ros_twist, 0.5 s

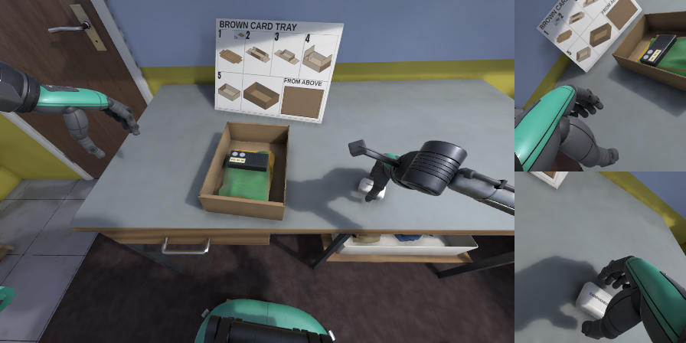R 482 -238 808, 2 1 -100, 92 -40 1, 70, tips 15 5 125, 21 89 125, 4 89 125, -13 89 122, -27 90 109. L 430 361 955, 0 0 -100, -93 38 0, 67, tips 15 -6 125, 21 -88 126, 4 -88 125, -13 -88 121, -27 -90 109. Base. Head 8 40. Camera 170 12 1223, 61 11 -78, 13 -99 -3

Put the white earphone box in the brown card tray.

right_twist: {linear: {x: 0.001, y: 0.000, z: -0.021}, angular: {x: 0.00, y: 0.00, z: 0.00}}
right_gripper: {position: 0.068}
right_thumb: {thumb_x: 0.000, thumb_y: -0.006, thumb_z: 0.000}
right_index: {index_x: 0.000, index_y: 0.004, index_z: 0.000}
right_middle: {middle_x: 0.000, middle_y: -0.002, middle_z: 0.000}
right_ring: {ring_x: 0.000, ring_y: 0.000, ring_z: 0.000}
right_little: {little_x: 0.000, little_y: 0.000, little_z: 0.000}
left_twist: {linear: {x: 0.000, y: 0.000, z: 0.000}, angular: {x: 0.00, y: 0.00, z: 0.00}}
left_gripper: {position: 0.067}
left_thumb: {thumb_x: 0.000, thumb_y: 0.000, thumb_z: 0.000}
left_index: {index_x: 0.000, index_y: 0.000, index_z: 0.000}
left_middle: {middle_x: 0.000, middle_y: 0.000, middle_z: 0.000}
left_ring: {ring_x: 0.000, ring_y: 0.000, ring_z: 0.000}
left_little: {little_x: 0.000, little_y: 0.000, little_z: 0.000}
cmd_vel: {linear: {x: 0.000, y: 0.000}, angular: {z: 0.000}}
head: {pan: 0.00, tilt: 0.00}
